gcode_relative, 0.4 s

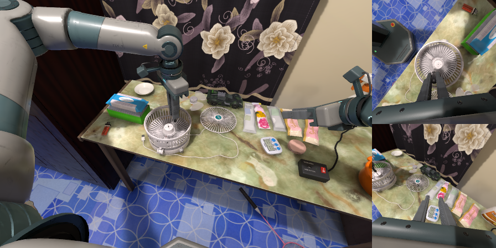R 616 -187 214, 58 41 -71, 57 -82 0, 30. L 552 202 159, -1 0 -100, 68 74 0, 14. Base. Head 17 48. Camera 129 23 614, 63 20 -75, 30 -95 0

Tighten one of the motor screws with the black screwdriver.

T2 G91 G1 X0.1 Y0.4 Z-0.1 A0.0 B0.1 C-0.5 S0.3
